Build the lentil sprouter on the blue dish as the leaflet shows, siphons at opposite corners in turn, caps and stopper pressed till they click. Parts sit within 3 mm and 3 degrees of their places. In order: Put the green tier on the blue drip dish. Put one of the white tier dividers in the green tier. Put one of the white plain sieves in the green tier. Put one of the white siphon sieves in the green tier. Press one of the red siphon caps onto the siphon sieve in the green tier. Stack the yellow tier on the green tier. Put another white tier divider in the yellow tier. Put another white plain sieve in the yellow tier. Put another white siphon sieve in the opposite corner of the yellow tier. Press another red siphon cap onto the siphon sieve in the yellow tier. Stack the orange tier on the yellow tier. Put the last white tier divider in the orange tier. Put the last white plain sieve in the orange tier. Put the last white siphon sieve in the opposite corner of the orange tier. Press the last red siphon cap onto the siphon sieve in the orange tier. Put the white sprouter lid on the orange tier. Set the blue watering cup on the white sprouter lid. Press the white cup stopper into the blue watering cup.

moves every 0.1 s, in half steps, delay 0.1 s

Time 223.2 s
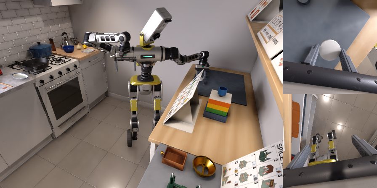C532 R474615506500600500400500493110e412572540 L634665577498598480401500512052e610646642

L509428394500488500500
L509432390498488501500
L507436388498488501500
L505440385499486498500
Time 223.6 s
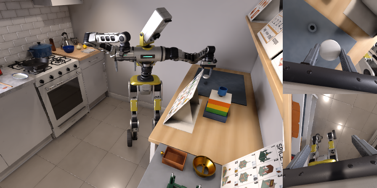C532 R474615506500600500400500493110e412572540 L636649554499598480400499503052e632634622

L501442383499486498500
L498446383499486498500
L497450382497486500500
L495454380497486500500
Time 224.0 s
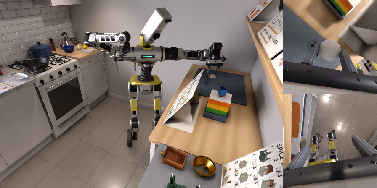C532 R474615506500600500400500493110e412572540 L636637529501598480400500492052e641617599

L494458379499488498500
L493464377499488498500e487412402
L493474377499490498500e474412405
L497488382497492500500e465424410
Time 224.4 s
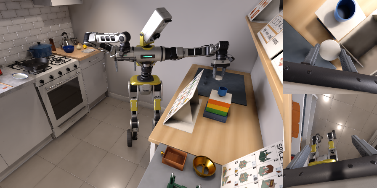C532 R474615506500600500400500493110e412572540 L635628502503598481401500483052e639598577

L498506393497494500500e463448419
L500520428497496500500e473470445
L501526460e486488473
L503516485e495496491
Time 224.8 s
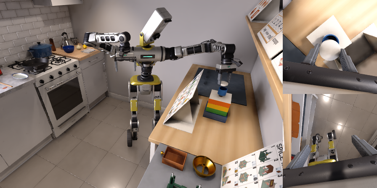C532 R474615506500600500400500493110e412572540 L634630483504598480402500479052e633590564

L502506496
hold
hold
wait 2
L500504503
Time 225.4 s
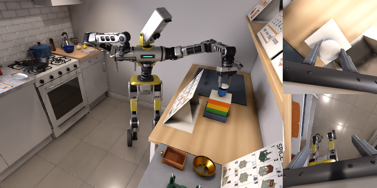C532 R474615506500600500400500493110e411572540 L634631481504598480402500479052e633589564

L500508503
L501510502
L500510500
L498508501
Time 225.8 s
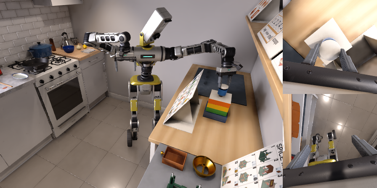C532 R474615506500600500400500493110e411572540 L634633482504598480402500479052e633590564

L498508501
L500510500
L500510500
L500510500
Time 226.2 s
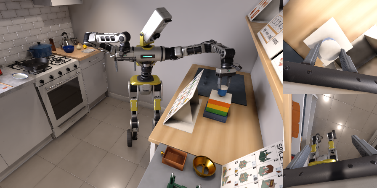C532 R474615506500600500400500493110e411572540 L634635482504598480402500479052e633591565

L500512500
L500516500
L500520500
L501524502
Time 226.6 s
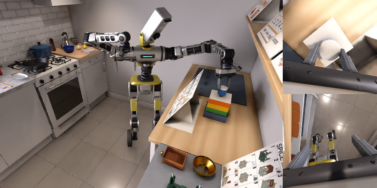C532 R474615506500600500400500493110e412572540 L634635482505598479402500479052e633591565

L501526502
L501526502
hold
L501522502e497496497
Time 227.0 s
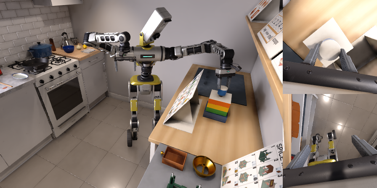C532 R474615506500600500400500493110e411572540 L634635482505597478402500479052e634591565

L501518502e496492498
L501514502
L501510502
L501506502
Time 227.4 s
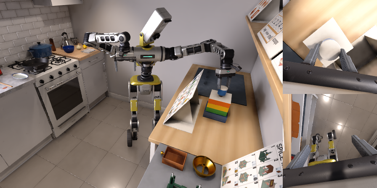C532 R474615506500600500400500493110e412573540 L634635482504598478402500479052e633590565

L501502502
hold
hold
hold
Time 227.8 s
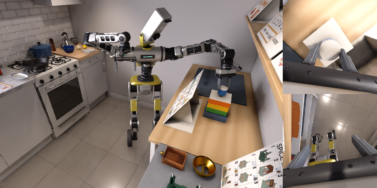C532 R474615506500600500400500493110e412572540 L634635482504598479402500479052e633589565

L500502500502500499516
hold
hold
hold
hold
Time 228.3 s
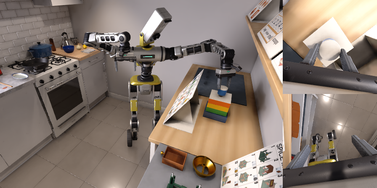C532 R474615506500600500400500493110e412572540 L634635482504598480402500479068e633589565

hold
L498496501
L500484500
L500470503
L499450524490500498500
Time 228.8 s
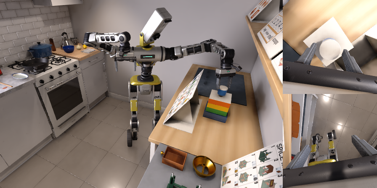C532 R474615506500600500400500493110e412572540 L634632482504598480402500479068e632588565

L500438551479498496540
L500442580468500495540
L500458598461500490540
L498476599462500492540
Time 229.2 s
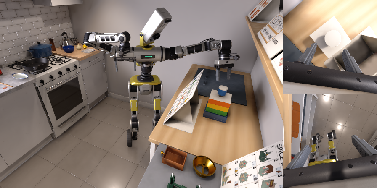C532 R474615506500600500400500493110e412572540 L634621495508592462402500479068e640600586

L498490589469500494540
L499506562482500497540e499596540
L499514537493500498500e496556527
L501512517499500498500
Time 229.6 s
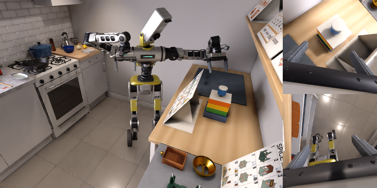C532 R474615506500600500400500493110e412572540 L633620512512582444402500479110e641621596

hold
hold
L500500500
hold
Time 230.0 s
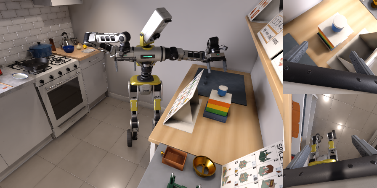C532 R474615506500600500400500493110e412572540 L634620513512582444402500479110e641622597

hold
hold
hold
hold
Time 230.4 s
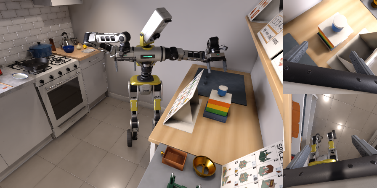C532 R474615506500600500400500493110e412572540 L634620513512582444402500479110e641622597

hold
hold
hold
hold
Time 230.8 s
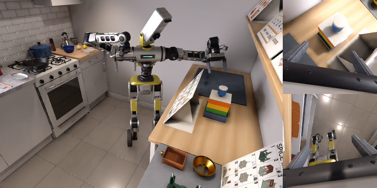C532 R474615506500600500400500493110e412572540 L634620513512582444402500479110e641622597

done
